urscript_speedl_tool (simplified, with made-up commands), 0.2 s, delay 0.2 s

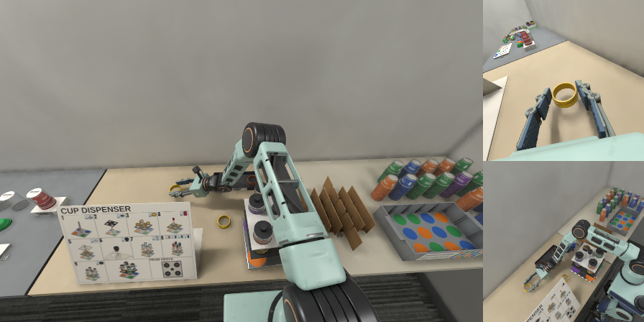R -314 721 559, -88 42 21, 23 -1 97, 58. Base. Camera 773, 0 69 72, 100 0 0

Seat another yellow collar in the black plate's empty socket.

speedl(in_tool([0.093, 0.011, -0.210, 0.11, 0.02, -0.05]), a=5)
rq_move(157)
set_base([0.000, 0.000, 0.00])
